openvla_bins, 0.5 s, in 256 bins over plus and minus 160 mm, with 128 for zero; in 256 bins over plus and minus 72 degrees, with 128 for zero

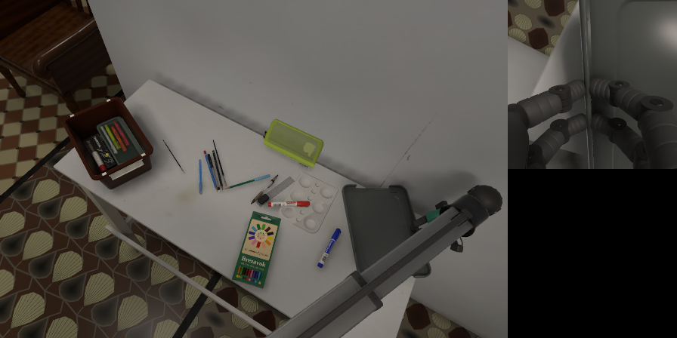R 498 202 1029, -24 51 82, -97 -10 -22, 0, tips 18 -11 144, 18 3 144, -18 3 144, -18 -11 144. Camera 1025, 5 -52 -85

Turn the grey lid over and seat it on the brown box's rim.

130 107 94 128 128 128 0 128 128 128 128 128 128 128 128 128 128 128 128
